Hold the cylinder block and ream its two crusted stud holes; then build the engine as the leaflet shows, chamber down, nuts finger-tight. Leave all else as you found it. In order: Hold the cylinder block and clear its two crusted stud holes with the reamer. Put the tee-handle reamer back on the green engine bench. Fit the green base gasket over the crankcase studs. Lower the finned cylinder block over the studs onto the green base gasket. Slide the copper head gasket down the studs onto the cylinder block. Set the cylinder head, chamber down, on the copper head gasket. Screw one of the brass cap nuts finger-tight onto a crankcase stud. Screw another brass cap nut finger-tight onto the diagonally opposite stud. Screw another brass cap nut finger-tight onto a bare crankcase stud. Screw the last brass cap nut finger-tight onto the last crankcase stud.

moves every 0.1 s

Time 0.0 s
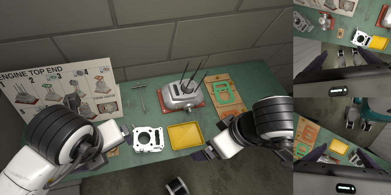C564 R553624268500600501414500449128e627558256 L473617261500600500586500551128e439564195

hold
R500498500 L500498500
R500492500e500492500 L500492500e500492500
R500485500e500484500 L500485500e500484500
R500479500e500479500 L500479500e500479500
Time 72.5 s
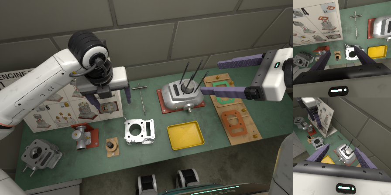C564 R554597316445571543562500579107e660564268 L472625305500600500598500520100e418570254

R544527521498513497500
R540535518498513497500
R536539516499513498500
R535540516499513498500
R534542515498513498500
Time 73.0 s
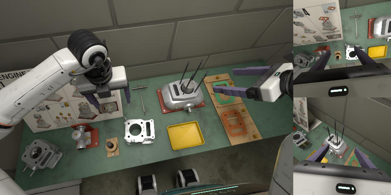C564 R575617325459575552579500562107e669575257 L471625305500600500598500520100e418570254

R532543514498513498500e506509488
R531544513498513498500e504507491
R531544513498513498500e503510494
R531546512497513498500
R530546512497513498500
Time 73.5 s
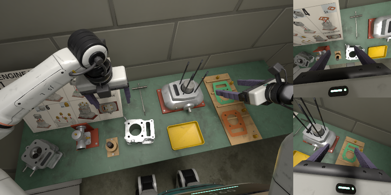C564 R592641332475579556591500541107e671581253 L471625305500600500598500520100e418570254

R529545511498513498500
R528545511498513499500
R525541510498511499500
R520534508498509499500
R513521505499506499500
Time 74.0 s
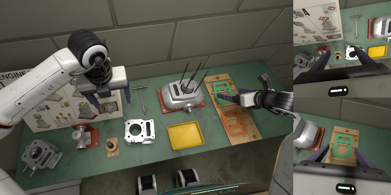C564 R605663337488581557598500522107e670585255 L471625305500600500598500520100e418570254

R506508502
R501501500
hold
hold
hold
R500518499499501500500
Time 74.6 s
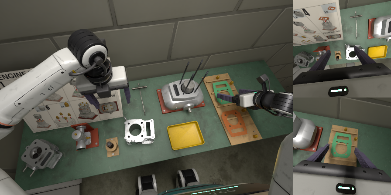C564 R606664338489581557598499520107e670585255 L471625305500600500598500520100e418570254

R500533497498501500500e494505512
R500526497e495504509
Re498501503
hold
hold
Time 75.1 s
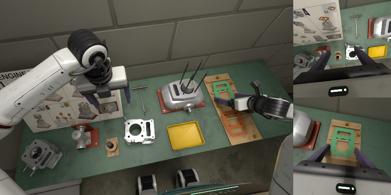C564 R606673337489582556598500520107e669587259 L471625305500600500598500520100e418570254

R501501501500501500489
R500501501500501499500
hold
R500501501
hold
hold
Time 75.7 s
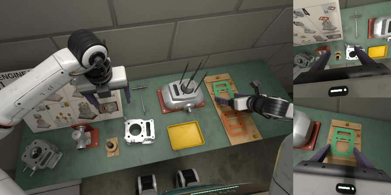C564 R606673337490582556598499519097e668587259 L471625305500600500598500520100e418570254

hold
hold
R501491501
R500479501500499500500
R496466500499493500500
R493460499499486500500
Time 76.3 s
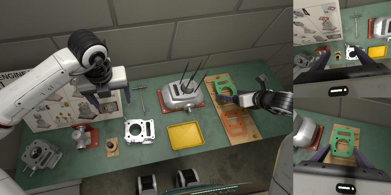C564 R605662337486583555597499526097e670585256 L471625305500600500598500520100e418570254

R491457500499482500500
R489458500498481499500
R489458500498482499500
R488458500498482499500
R488459499498481499500
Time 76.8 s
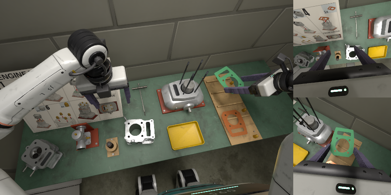C564 R599639337470585544582499557097e671581252 L471625305500600500598500520100e418570254

R487459499499481499500e496486507
R487459499499481499500e494486511
R487458499499481499500e492486514
R485460499498481499500
R483460500499482499500
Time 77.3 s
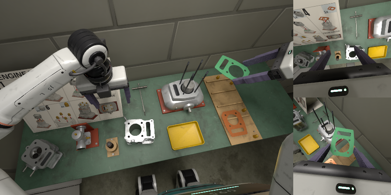C564 R592617336458586529557500582097e668574259 L471625305500600500598500520100e418570254

R481462500499482499500
R478463500499482499500
R472468500499481498500
R467474501500481498500
R463484502500482499500
